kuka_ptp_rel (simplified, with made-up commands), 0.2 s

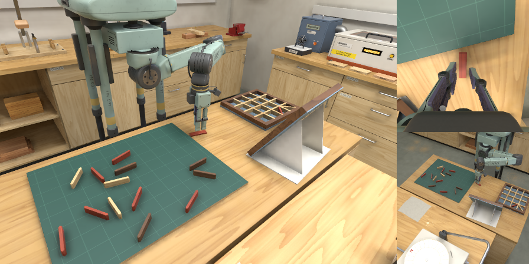R joints -88 101 72 140 -111 -93 50, 510 81 51, 0 1 -100, -97 24 0, 28. Torso joints 617. Base. Camera 1146 -441 548, -65 53 -55, 61 79 4

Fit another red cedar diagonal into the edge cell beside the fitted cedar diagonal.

PTP_REL {A1 -0.04, A2 0.10, A3 -0.18, A4 -0.07, A5 -0.20, A6 -0.04, A7 0.06}
SET_torso({t1 -1.2})
